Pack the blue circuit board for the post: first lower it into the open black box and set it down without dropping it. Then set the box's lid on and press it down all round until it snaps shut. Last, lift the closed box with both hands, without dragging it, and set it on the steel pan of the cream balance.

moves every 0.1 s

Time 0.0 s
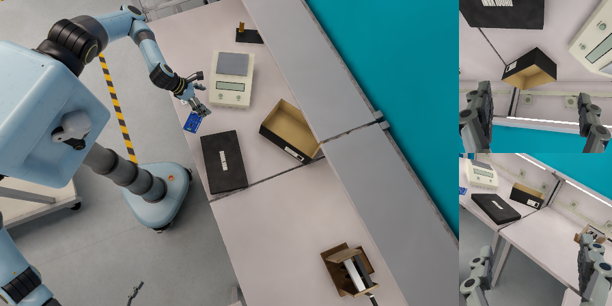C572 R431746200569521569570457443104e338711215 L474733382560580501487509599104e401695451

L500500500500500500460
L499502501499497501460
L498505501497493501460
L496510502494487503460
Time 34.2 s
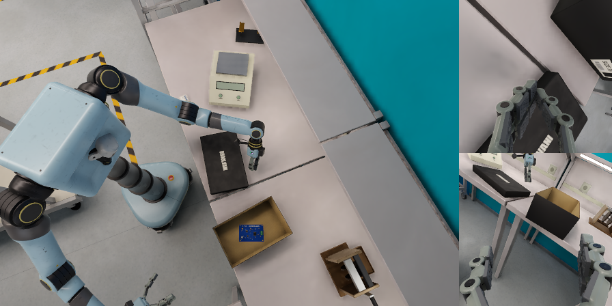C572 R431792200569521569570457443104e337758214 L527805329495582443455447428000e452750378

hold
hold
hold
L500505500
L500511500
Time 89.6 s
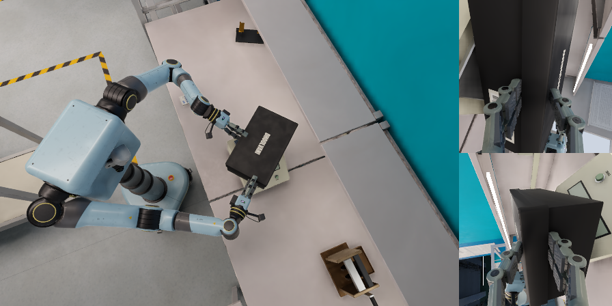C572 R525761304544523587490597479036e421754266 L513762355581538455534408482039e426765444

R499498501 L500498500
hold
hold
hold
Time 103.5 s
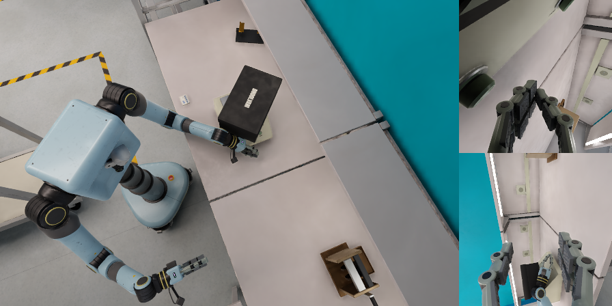C572 R475763226589523539479597490063e359791225 L533810350581554479556417502000e418800395

hold
hold
L500498499502498501500
L501496497505495502500
L502492494509492502500
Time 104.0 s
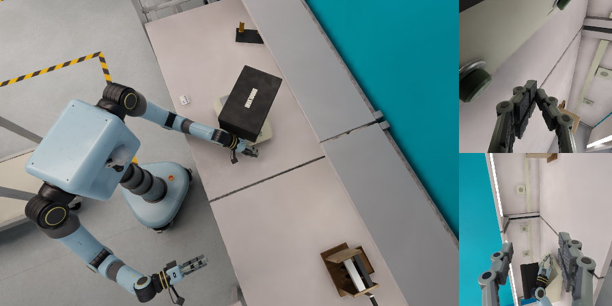C572 R475763226589523539479597490063e359791225 L534809350581555481556417502000e419800392

L502490493511489503500
L501489492513487503500
L501489492514486504500
L501488492514486504500
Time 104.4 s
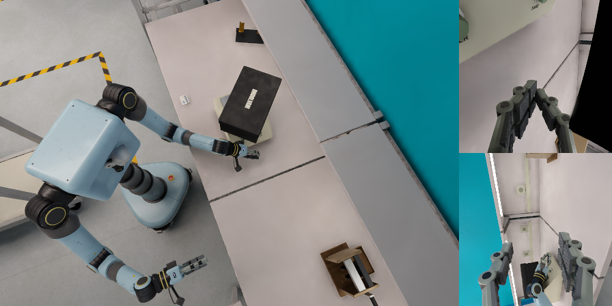C572 R475763226589523539479597490063e359791225 L535805347580560505560420497000e421800374

L502487493513486504500
L505485497513486504500
L508483503514486505500
L513479511513487505500
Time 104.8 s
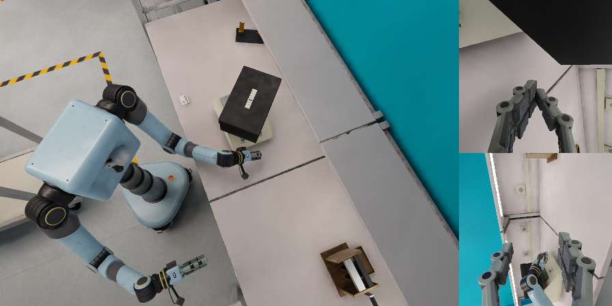C572 R475763226589523539479597491063e359791225 L537800346573561531566425495000e428794358

L516477516513487506500
L518475520513487506500
L517475520513487507500
L517475520512487507500
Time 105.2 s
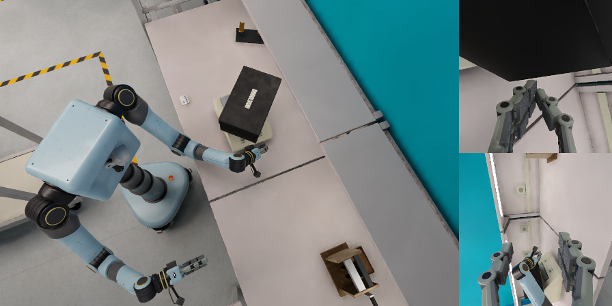C572 R475763226589523539479597491063e359791225 L543792352562560551572431494000e441784353

L518475520512487507500
L517475521512487506500
L515475523512487506500
R499499500 L511474528512488506500
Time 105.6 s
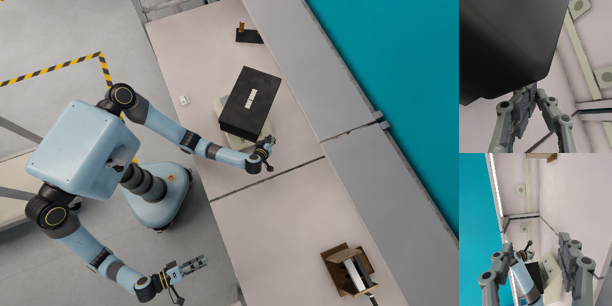C572 R475763226589523539479597491063e359791225 L550781361543553573580439498000e455768351

L507474534512489506500
L504475539512490506500
L503474541511490506500
L502475540511491506500
